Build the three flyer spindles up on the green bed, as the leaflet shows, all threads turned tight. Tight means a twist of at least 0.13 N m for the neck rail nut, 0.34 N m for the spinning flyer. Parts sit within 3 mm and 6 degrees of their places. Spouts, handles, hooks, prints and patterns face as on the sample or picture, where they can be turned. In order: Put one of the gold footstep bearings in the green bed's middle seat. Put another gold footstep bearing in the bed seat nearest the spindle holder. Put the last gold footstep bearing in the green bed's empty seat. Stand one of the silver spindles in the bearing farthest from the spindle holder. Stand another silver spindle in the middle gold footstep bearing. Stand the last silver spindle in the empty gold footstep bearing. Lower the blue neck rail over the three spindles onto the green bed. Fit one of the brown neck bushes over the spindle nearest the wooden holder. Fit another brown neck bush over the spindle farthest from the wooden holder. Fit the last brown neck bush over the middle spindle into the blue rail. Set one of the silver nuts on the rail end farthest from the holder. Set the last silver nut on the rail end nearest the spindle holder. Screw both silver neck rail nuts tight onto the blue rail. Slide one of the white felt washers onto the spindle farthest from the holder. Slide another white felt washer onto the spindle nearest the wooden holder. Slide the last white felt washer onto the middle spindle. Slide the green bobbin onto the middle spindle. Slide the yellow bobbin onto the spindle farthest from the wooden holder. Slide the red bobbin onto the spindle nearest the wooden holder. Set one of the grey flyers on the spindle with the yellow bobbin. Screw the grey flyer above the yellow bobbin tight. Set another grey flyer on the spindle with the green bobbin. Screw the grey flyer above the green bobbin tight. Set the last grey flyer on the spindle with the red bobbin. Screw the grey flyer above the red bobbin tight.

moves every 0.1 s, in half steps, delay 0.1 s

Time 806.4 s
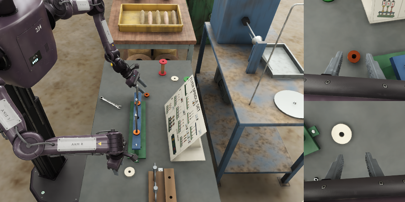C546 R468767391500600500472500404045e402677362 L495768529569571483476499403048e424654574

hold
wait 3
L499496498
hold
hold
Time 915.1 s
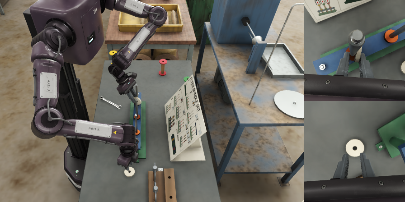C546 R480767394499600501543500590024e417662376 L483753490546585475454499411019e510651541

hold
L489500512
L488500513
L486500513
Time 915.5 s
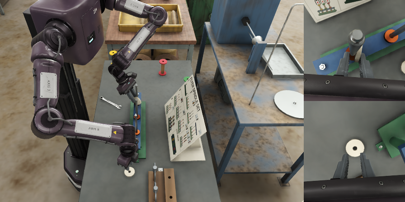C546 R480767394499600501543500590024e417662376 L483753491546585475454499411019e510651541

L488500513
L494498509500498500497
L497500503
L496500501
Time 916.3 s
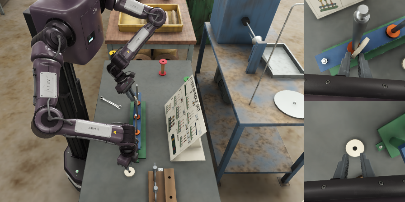C546 R480767394499600501543500590024e417662376 L480753493545586477454500411016e509654543

L497500503
hold
hold
L498498501500500500497
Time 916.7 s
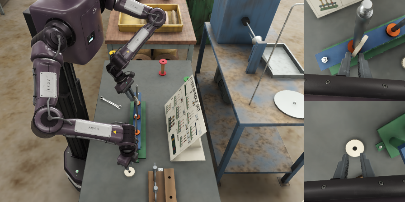C546 R480767395499600501543500590024e417662376 L480753493545586477454500411011e509654543

hold
hold
hold
L501498502
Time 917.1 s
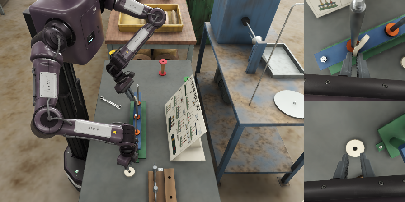C546 R479767394499600501543500590024e417662376 L480753493545586476454500411009e509654543

L498498499
L497496495
L496494493
L494494492
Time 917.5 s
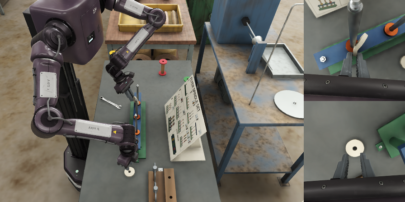C546 R480767395499600501543500590024e417662376 L479753492545586476454500411007e508656543

L492494492499500498497
L491496494
L493496496500500500500
hold
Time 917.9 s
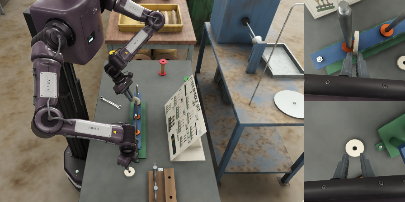C546 R480767395499600501543500590024e417662376 L478752490546586476454500411007e507659543

hold
hold
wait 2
L496498501e498508514
Le492524547
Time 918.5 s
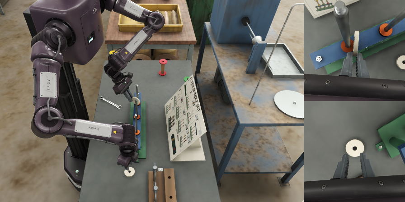C546 R480767395499600501543500590024e417662376 L478752489546586476454500411007e506661545

Le486532569
L499500504e484528568
Le484520560
Le486514552
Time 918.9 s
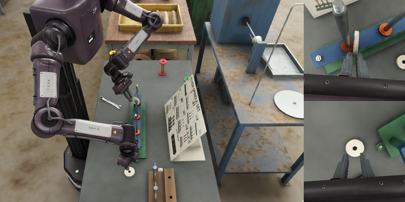C546 R480767395499600501543500590024e417662376 L478752490546586477454500411007e502668559

Le486510544
Le488506538
Le489504534
Le490502530
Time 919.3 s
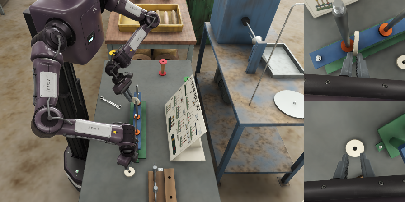C546 R480767395499600501543500590024e417662376 L478752489546586477455500411007e500670567

Le489504526
Le490504522
Le489506520
Le487508519
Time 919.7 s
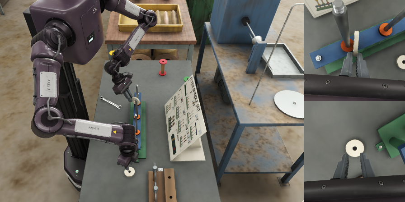C546 R480767395499600501543500590024e417662376 L478752490546586477454500411007e496672574

Le485510517
Le484512514
Le483514510
Le481518510
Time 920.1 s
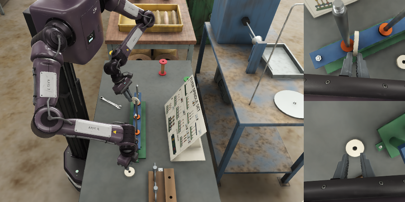C546 R480767395499600501543500590024e417662376 L478752489545586477454500411007e493674577

Le479522509
L499498502e475524508
Le471526507
L498498501498500499500e469524508
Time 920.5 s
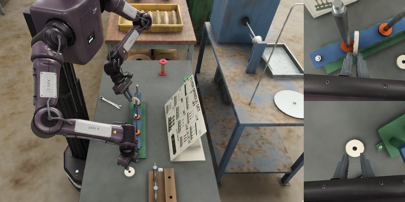C546 R480767395499600501543500590024e417662376 L478752489545586477454500411007e488679578

L497490497491498502500e473514518
L496482493482498504500e478502527
L494480490480496505500e479498532
L495476488478496507500e476498535
